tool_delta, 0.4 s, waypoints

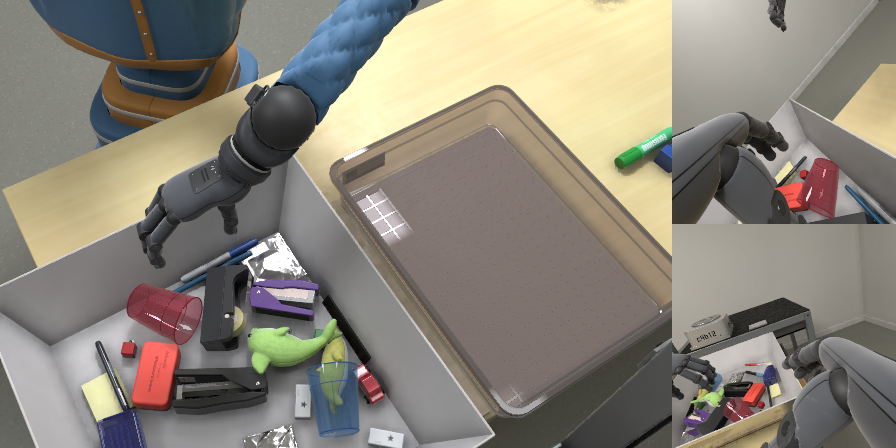R -495 723 584, 80 59 -6, -3 -6 -100, 96, tips 17 -13 122, 29 106 124, 6 107 125, -18 107 121. L -165 818 481, -10 98 -15, 94 14 32, 82, tips 17 2 124, 28 -96 125, 6 -96 125, -17 -97 121. Camera 998, 2 85 52, 100 -3 0

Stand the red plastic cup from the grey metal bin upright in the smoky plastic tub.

R500500500500500500500 L499486530519509452501t500501500i500500500m500500500r500500500
